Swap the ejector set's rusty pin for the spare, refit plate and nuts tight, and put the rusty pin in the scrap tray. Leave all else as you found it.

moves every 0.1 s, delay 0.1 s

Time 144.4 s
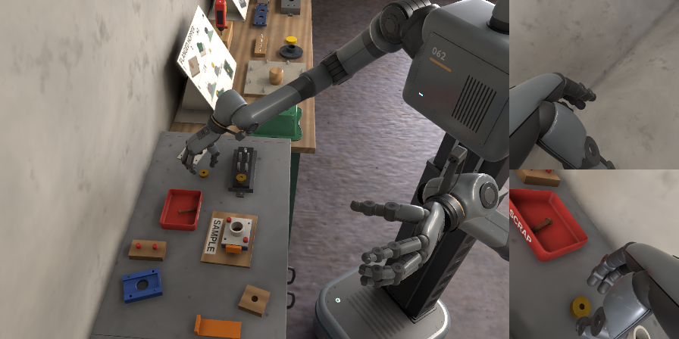C546 R463737484501600500406500465043t516517623i526576625m506576625r487540567e565680534 L543634348400507504505514599096t517513622i529394623m506393625r482393621e660692380

R501514500
R500508500
hold
hold
hold
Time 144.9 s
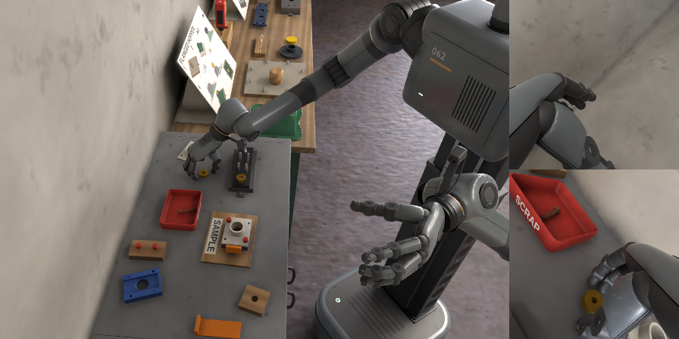C546 R464743484500600500406500465043t516517623i526576625m506576625r487540567e566682533 L543634348400507504505514599096t517513622i529394623m506393625r482393621e660692380

Rt501505500i500495500m500495500
hold
Ri500495500m500495500
Rt500503500i500495500m500495500
Rt500503500i500495500m500495500
Rt500503500i500495500m500495500
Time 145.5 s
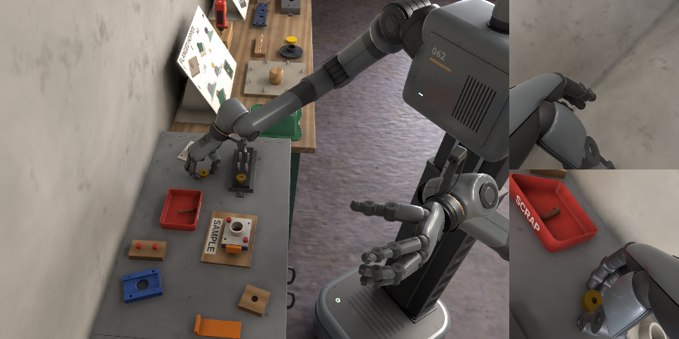C546 R464743484500600500406500465030t517522623i526569625m506569625r487540567e566682533 L543634348400507504505514599096t517513622i529394623m506393625r482393621e660692380

Rt500504500i500495500m500494500
Rt500504500i500495500m500494500
Rt500499500i500499500m500499500
Rt500507498i500497499m500497498r500500499
Rt501515496i500494498m500494497r500500497
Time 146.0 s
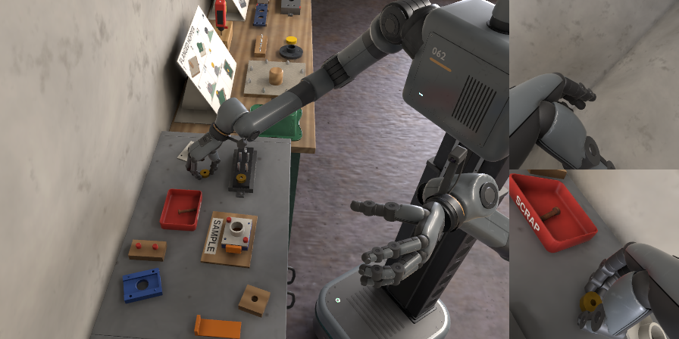C546 R464743484500600500406500465025t517523624i525565625m506565625r487540567e566682533 L543634348400507504505514599096t517513622i529394623m506393625r482393621e660692380

Rt502521494i499491497m500491496
R500497500t502519495r500500497
R500492500t502519495i499490497m500490496r500500497
R500486500r500500497
R500481500r500500497
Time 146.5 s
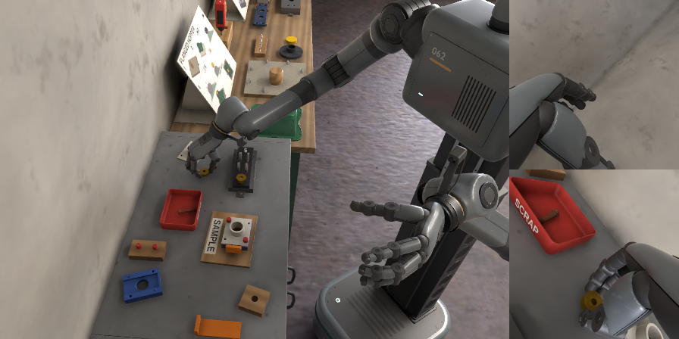C546 R464741484500600500406500465021t517526623i525564625m506564624r487540562e566681533 L543634348400507504505514599096t517513622i529394623m506393625r482393621e660692380

R500481500
R500484500r500501497
R500489500
hold
Rr500501499
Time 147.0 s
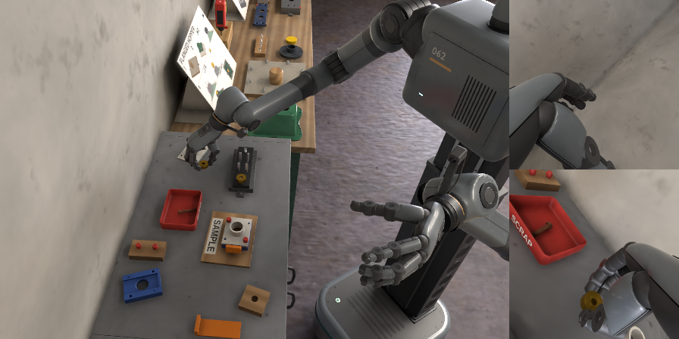C546 R464733484500600500406500465021t517526623i525564625m506564624r487541558e565680536 L543634348400507504505514599096t517513622i529394623m506393625r482393621e660692380

hold
hold
R500490500r500501499
R502480501
R511477509
R523480518
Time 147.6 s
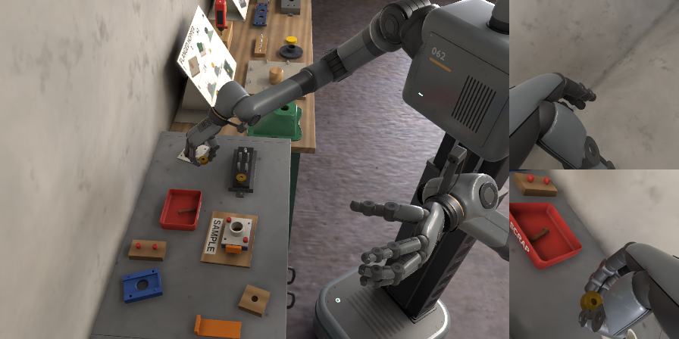C546 R464728484499600500407499465021t517526623i525564625m506564624r486543556e565679537 L543634348400507504505514599096t517513622i529394623m506393625r482393621e660692380

R532488525
R536496529
R538499530
R537500529499500500500
R535503527
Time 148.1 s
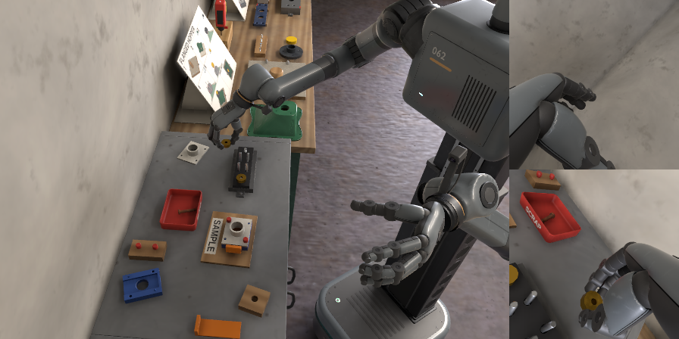C546 R483723498499600500406499465021t517526623i525564625m506564624r486543556e582674550 L543634349400507504505514599096t517513622i529394623m506393625r482393621e660692380

R530506524
R519511515
R507515506
R500510501
R499504499500500499500
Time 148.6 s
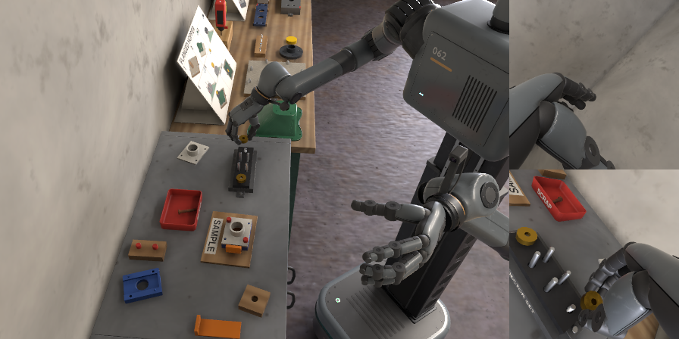C546 R494729507499600499406499465021t517526623i525564624m506564624r486543556e597670555 L543634349400507504505514599096t517513622i529394623m506393625r482393621e660692380

hold
hold
hold
hold
R500500499
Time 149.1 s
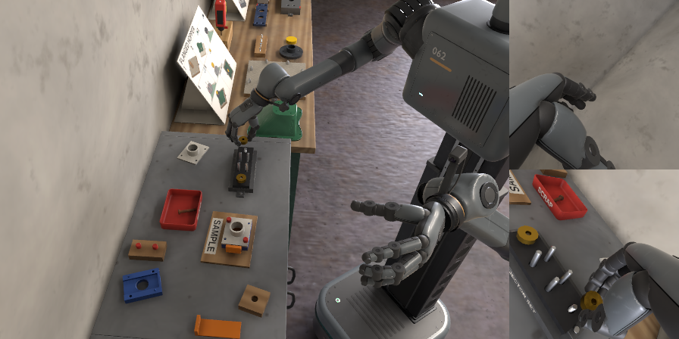C546 R493729507500600499406500465021t517526623i525564624m506564624r486543556e597671554 L543634348400507504505514599096t517513622i529394623m506393625r482393621e660692380

R501502498
R503503498
R504502498500500501500
R504502498
R503503498
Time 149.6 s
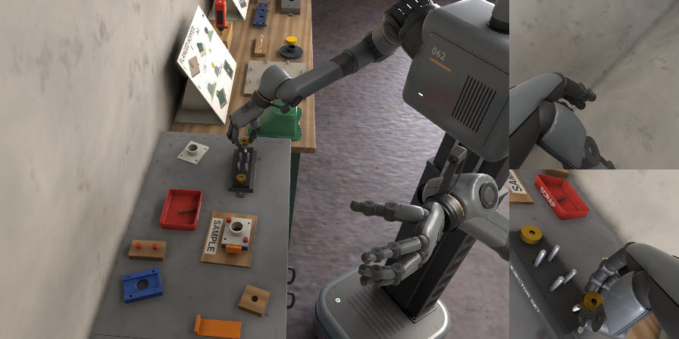C546 R494730506499600499407499465021t517526623i525564624m506564624r486543556e598671554 L543634348400507504505514599096t517513622i529394623m506393625r482393621e660692380

R503503498
R503503497499500500500
R502503498
R500504500
R499504500t503519495
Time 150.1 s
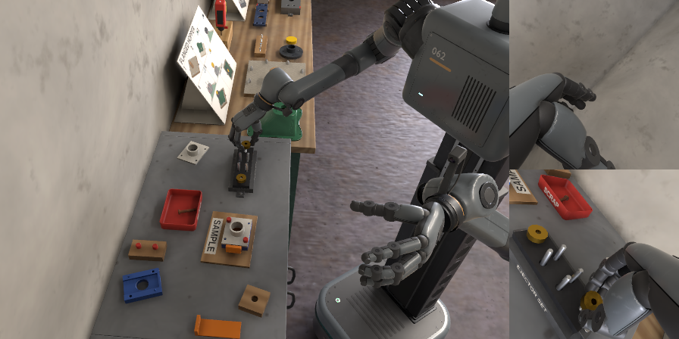C546 R496732505499600498406498465021t517526623i525564624m506564624r486543556e599672553 L543634348400507504505514599096t517513622i529394623m506393625r482393621e660692380

R498504500
R498503501
R499503500
R501502500
R501502500
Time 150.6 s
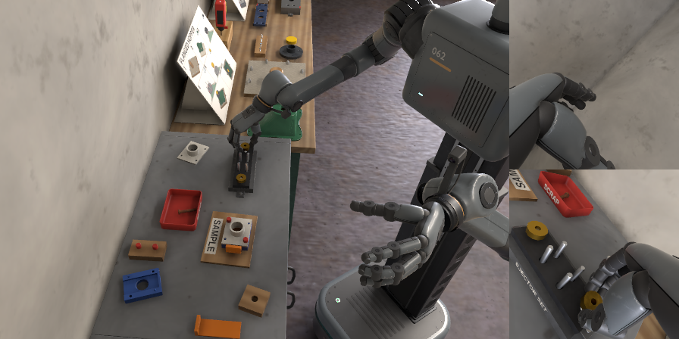C546 R495734505499600498406498465021t517526623i525564625m506564624r486543556e598673552 L543634348400507504505514599096t517513622i529394623m506393625r482393621e660692380

R501503500
R501504500
R501504500
hold
R500500500
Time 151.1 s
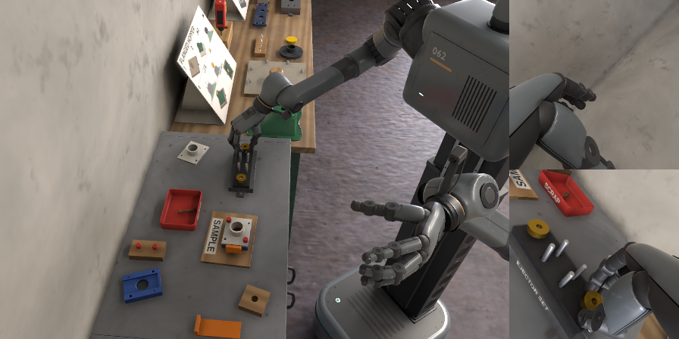C546 R495735505499600498407498465021t517527623i525564625m506564624r486543556e599673552 L543634348400507504505514599096t517513622i529394623m506393625r482393621e660692380

hold
hold
R501500500
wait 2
R501500500500508500500
R501501500500516500500
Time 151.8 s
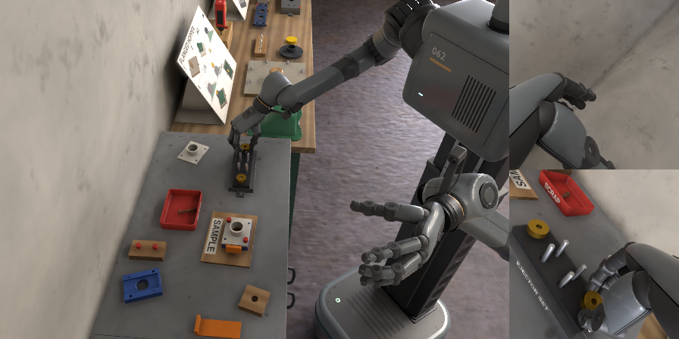C546 R495735505499600498406498465021t517527623i525564625m506564624r486543556e599673552 L543634348400507504505514599096t517513622i529394623m506393625r482393621e660692380

R500501500500525500500
R500501500500534499500
R500501500500542499500
R500501500500547499500e500528445
R500501500500543499500e490517463
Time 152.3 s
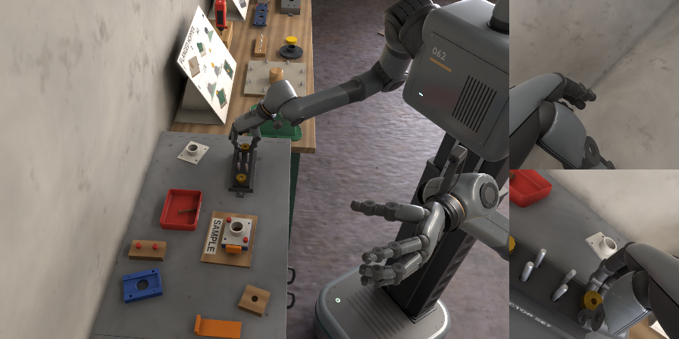C546 R495735505499600497401499516021t517527623i525564625m506564624r486543556e605687532 L543634348400507504505514599096t517513622i529394623m506393625r482393621e660692380

R500501500501536499500e483509482
R501501500501526499500e484504493
R501501500500516500500
R501501500500508500500
hold
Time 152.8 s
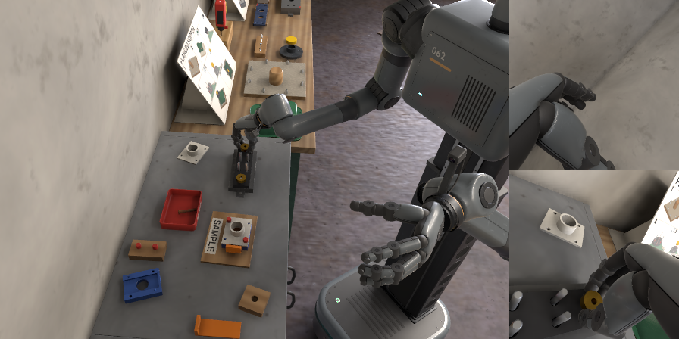C546 R495735505499600498427500568021t517527623i525564625m506564624r486543556e599692521 L543634349400507504505514599096t517513622i529394623m506393625r482393621e660691380

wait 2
Rt502514497i499492498m500493498
R500502500t500505499i500497499m500498499
Rt500499500i500501500m500501500
R501501500t500499500m500501500
R501500500t500498500i500502500m500502500
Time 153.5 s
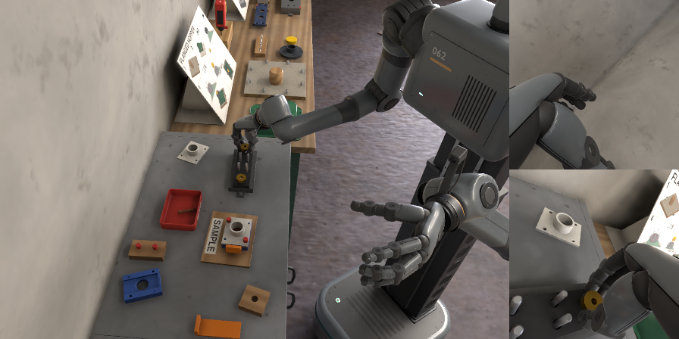C546 R495735505499600498428500570024t517525623i525566625m506566625r486543556e598693520 L543634348400507504505514599096t517513622i529394623m506393625r482393621e660692380

R500500500t500498500i500502500m500502500
R499500501501500499500t500494500i501507500m500507500r500499502
R498500502502500499500t500496500r500499505
R497500502502500499500t500498500r500498506
R495500501r500498506
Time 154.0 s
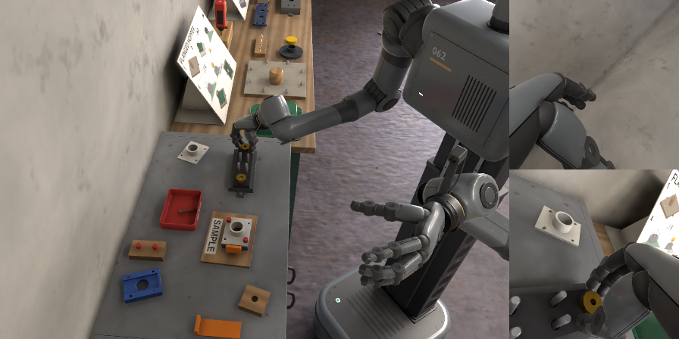C546 R494735506500600500428500570036t517520623i526573625m506573625r487542560e597693520 L543634348400507504505514599096t517513622i529394623m506393625r482393621e660692380

R494499499r500499505
R493499499r500500504
R490500499
R487500500
R484500506t501504500
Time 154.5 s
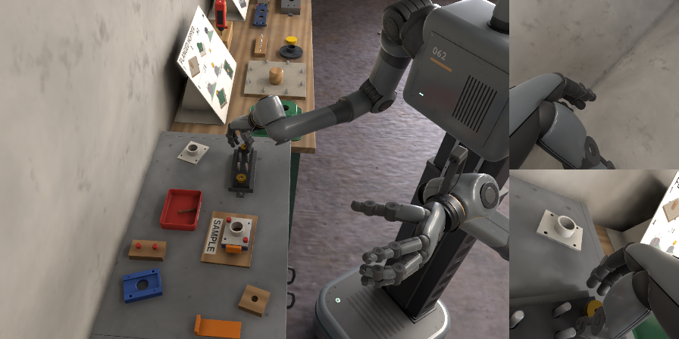C546 R491735505500600500428500570040t516517624i526573625m506573625r487540566e594693519 L543634348400507504505514599096t517513622i529394623m506393625r482393621e660692380

R485500513t501506500e489498506
R493500519e497497510
R503501522t499508499e507497511
R514501520t496506499e515497510
R522501514t492503499 L502498502
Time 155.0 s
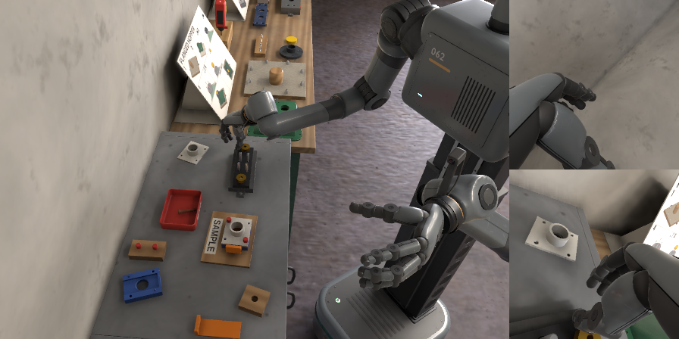C546 R486735512500600500429500570031t523525623i526573625m506573625r487540566e590692522 L543634348400507504505514599096t517513622i529394623m506393625r482393621e661692380

R524501501t492496501
R519502488t493491502 L502500500
R508501480t496489502 L501501498
R497501478t499490501
R487501481t502492500 L499501498
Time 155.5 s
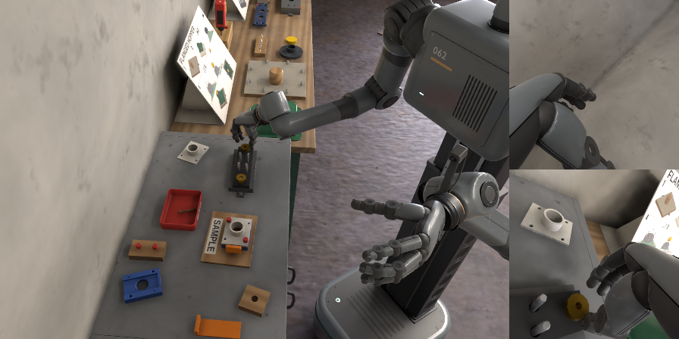C546 R494735510500600500429500570034t511523623i526573625m506573625r487540566e598692522 L543634349400507504505514599096t517513622i529394623m506393625r482393621e660692380

R480500489t506496500
R480500501t507501500
R484500511t506505500
R493500519t503507500 L499499501
R503500522t501509500e506496513
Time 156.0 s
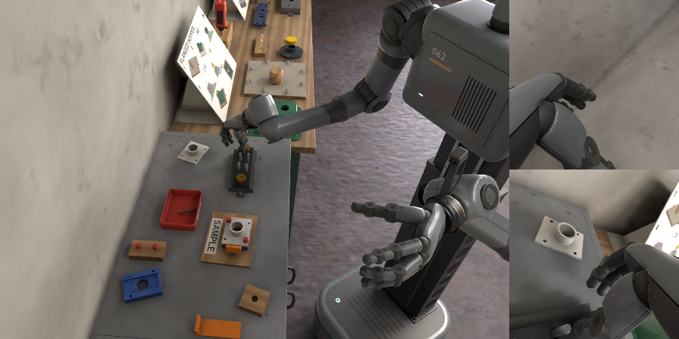C546 R486735507500600500428500570044t519512624i526573625m506573625r487540566e590693519 L543634348400507504505514599096t517513622i529394623m506393625r482393621e661692380

R513500520t498510499
R521501516t495508499 L501499503
R525501507t490503500 L502499504
R523501493t490493502 L503498503
R513502481t489487502
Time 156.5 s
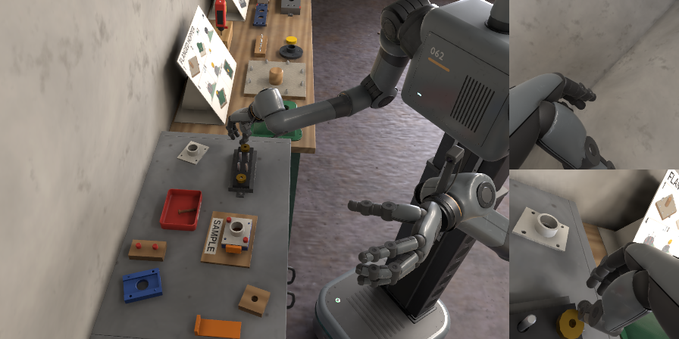C546 R492734514500600500429500571022t522535621i526573625m506573625r487540566e596692523 L542634349400507504505514599096t517513622i529394623m506393625r482393621e660692380

R499503474t492483502 L502501496
R486502477t496485501 L500502494
R479501485t502490501
R479501499t506497501
R484500512t507503501
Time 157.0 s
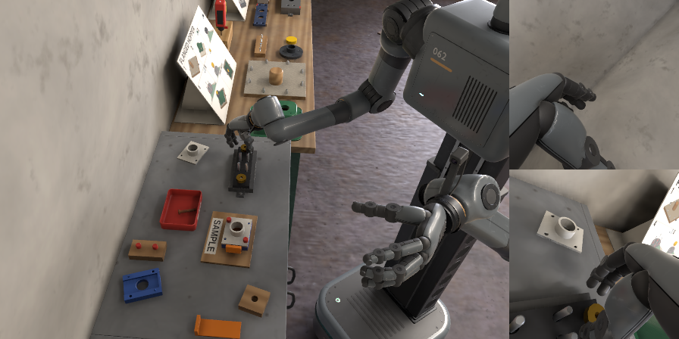C546 R489735505500600500428500570045t510512623i526573625m506573625r487540566e593693519 L543634348400507504505514599096t517513622i529394623m506393625r482393621e660692380

R494500520t505506501 L500499503
R504500523t503510500e507496513
R513500521t499513499e515496514 L500500502
R521501517t495512499 L499499503
R524502508t487510499
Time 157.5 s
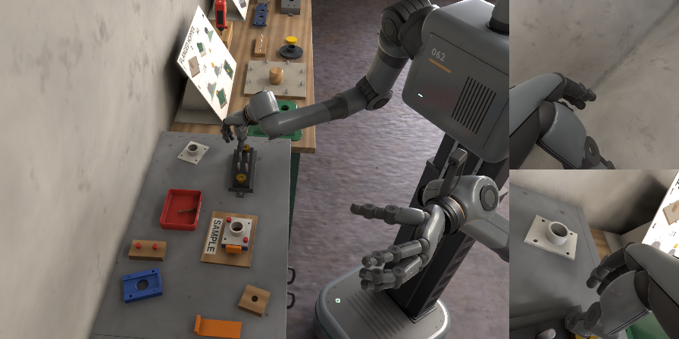C546 R487735511499600499429500570040t531517624i526573625m506573625r487540566e592692522 L543634347400507503504514599096t517513622i529394623m506393625r482393621e661692380

R524502501t481506499 L503497505
R518502495t477501500
R511501492t475494500
R498502494501499499500t477497499
R485502498t485502498 L501499503
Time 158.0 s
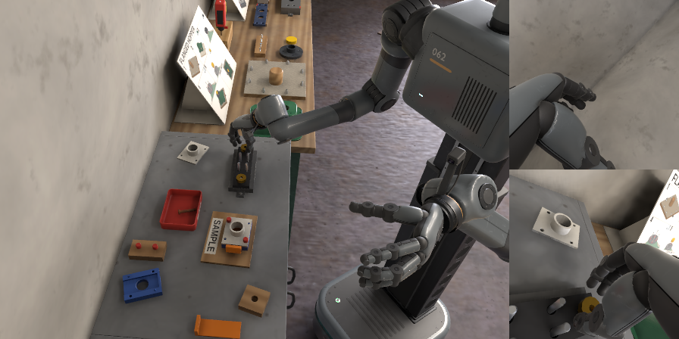C546 R493735506500600500429500571038t516519624i526573625m506573625r487540566e596693520 L543634348400507504505514599096t517513622i529394623m506393625r482393621e660692380

R479502504 L498500501
R481501511t499509499 L498501499
R490500517t504518500 L500501499
R499500522501499501500t507527500
R508500524t508532499e513496514
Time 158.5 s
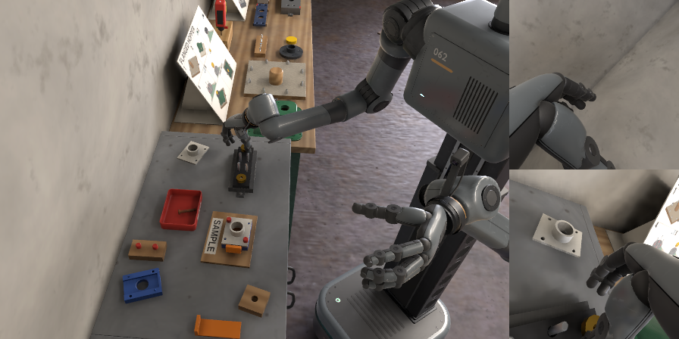C546 R487735508501600499429501570057t507500622i526573625m506573625r487540566e591693519 L544634347400507504505513599096t517513622i529394623m506393625r482393621e660692380

R513501521t506537498e518496513 L496498506
R514502511t506541496e517497507
R510501495t510533495e511499500
R505501483t507513497
R500499477t502492502 L501502495
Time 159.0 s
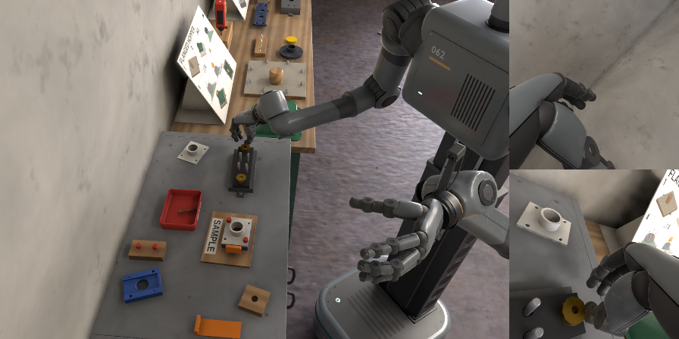C546 R494736512500600500429500570017t516540619i526573625m506573625r487540566e598692523 L543633350400507504505514599096t517513622i529394623m506393625r482393621e660692380

R496499477t503483505 L502501496
R494500479t503476506
R495501481t509471507 L499502496
R496501481t512468506 L500503493
Rt516468505 L500503491501499500500
